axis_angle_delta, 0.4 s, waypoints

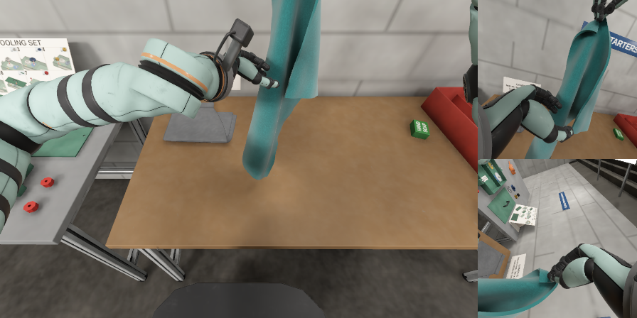R 522 -82 1441, 57 1 -82, 46 82 33, 0, tips 11 39 103, 17 37 103, 3 45 106. L 452 -52 1259, 25 -85 -47, -96 -28 0, 36, tips 13 -15 104, 18 -64 105, 3 -64 106. Base. Head 0 49. Camera 93 0 1464, 63 0 -78, 0 -100 0

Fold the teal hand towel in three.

right position: 0.0 0.0 0.0; thumb: 0.8 3.4 -2.4; index: -0.2 -1.8 -1.2; middle: 0.1 -1.5 -0.8
left position: 0.0 0.0 0.0; gripper: 3.7; thumb: 0.0 0.0 0.0; index: 0.0 0.0 0.0; middle: 0.1 0.0 0.0
base: 0.0 0.0 0.0
head: 0.1 -0.1
